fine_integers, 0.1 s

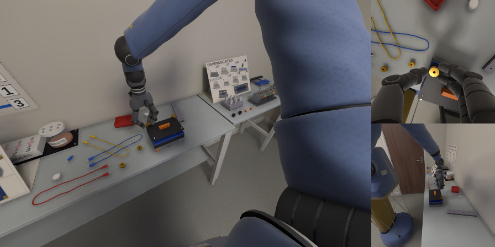R 705 -60 124, 0 1 -100, 42 -91 0, 23, tips 0 -24 176, 15 22 178, -15 22 178. Base. Camera 134 -37 591, 69 -29 -66, -39 -92 0
70497,-6004,12407,-30623,-6796,-25,2309,0,-2353,17629,1517,2164,17779,-1517,2249,17836,0,0,0

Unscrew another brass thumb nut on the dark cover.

70553,-6002,12371,-31430,-144,55,2419,0,-2453,17629,1517,2199,17775,-1517,2268,17835,2,4,-1
